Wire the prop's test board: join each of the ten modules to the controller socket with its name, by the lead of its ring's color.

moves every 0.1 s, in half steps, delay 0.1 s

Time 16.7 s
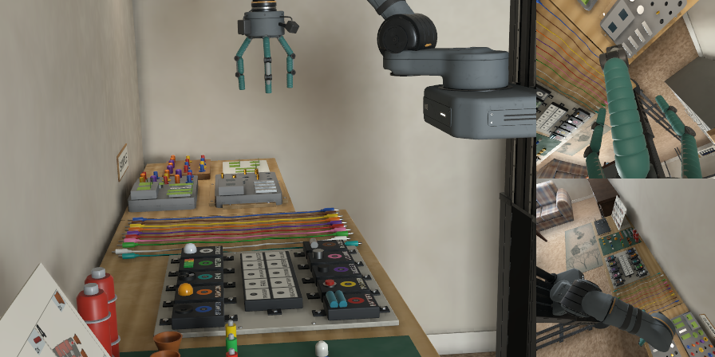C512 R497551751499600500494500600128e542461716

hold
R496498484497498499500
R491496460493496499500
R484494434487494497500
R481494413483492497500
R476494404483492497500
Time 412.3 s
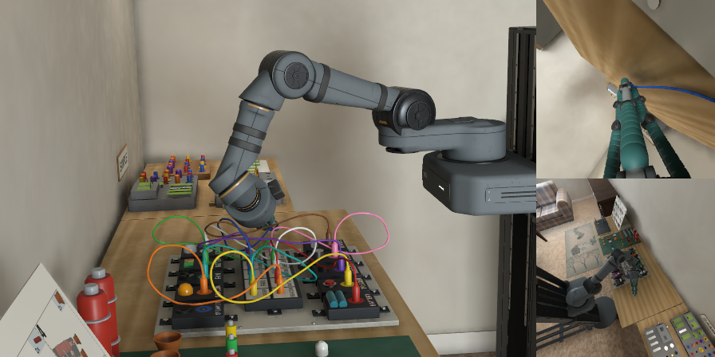C512 R496616681523555581485584448015e510524635

R493406463482508505500
R488414450479512506500
R485428436477516507500
R483442423476520510500
R482454415474522511500
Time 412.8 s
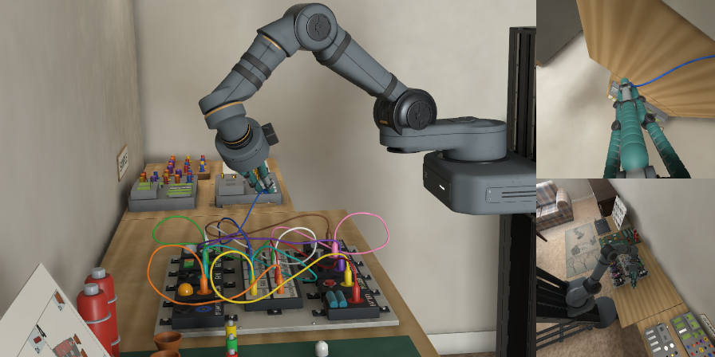C512 R493593668526572565473570434015e520508639

R482462411472522512500
R482466411473522514500
R481468409474522515500
R481468409475524517500
R479470410475524517500
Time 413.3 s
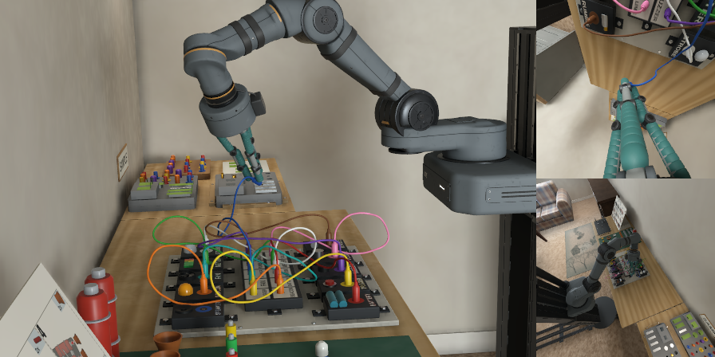C512 R488582643526588539450547427015e522507637

R480474412476522519500
R482478411477522521500
R482482411477522521500
R482484411478522523500
R479486410479522524500
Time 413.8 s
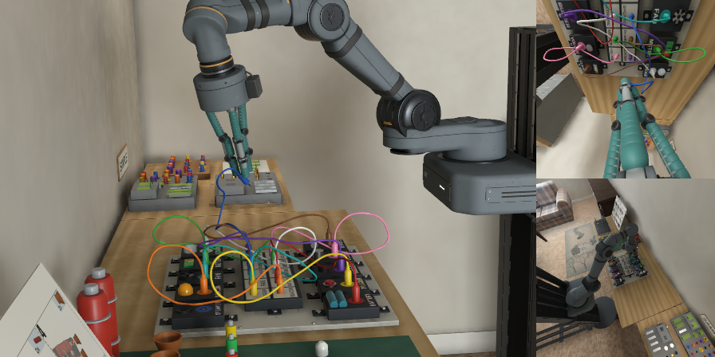C512 R483575619515598514429520433015e526504633

R481490409480522526500
R481494409480522526500
R481498409481522525500
R481500409482522527500
R480502407485522528500
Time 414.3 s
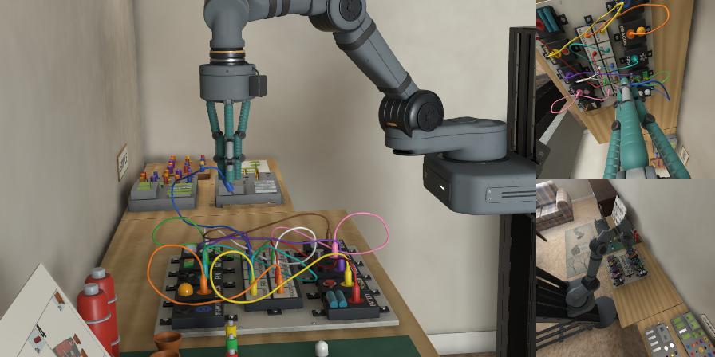C512 R478573594492600495415491449015e534500628

R482504406486522530500
R482508406487522531500
R481518409489522530500
R480534412490522530500
R483560421493518526500
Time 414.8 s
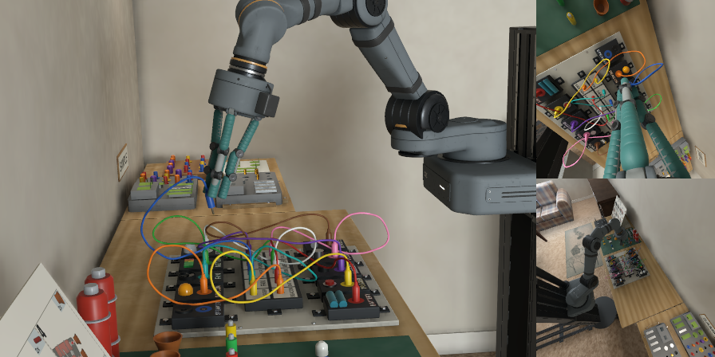C512 R473576568465593489412463471015e542501615

R486580437495512521500
R491592460496508513500
R496594479497504508500
R500584491497500504500
R501570497
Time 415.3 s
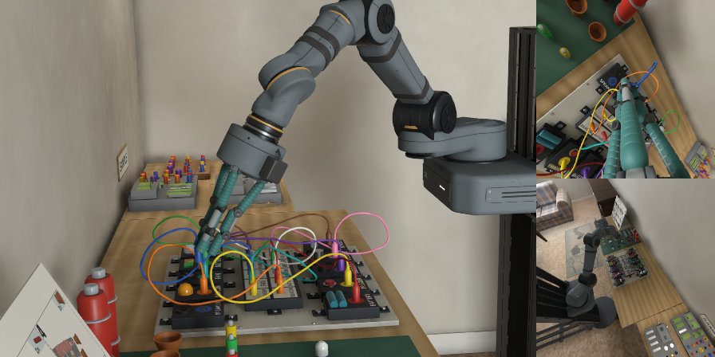C512 R470598556451587489415450481015e541509603

R501550502
R501532502
R501516502
hold
hold
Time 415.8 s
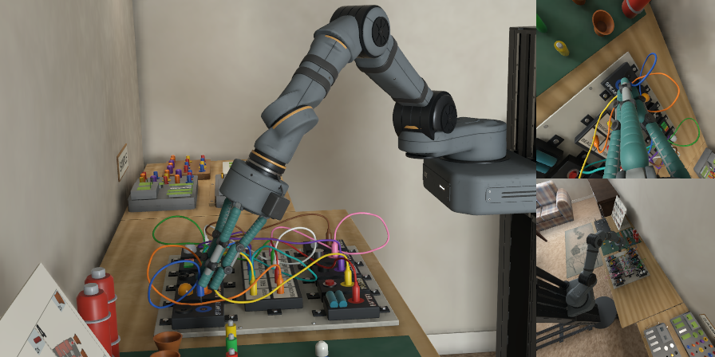C512 R470608556451587489416450481015e539512601

hold
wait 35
R503504505
R505506509499500503500
R504508507
R503512501
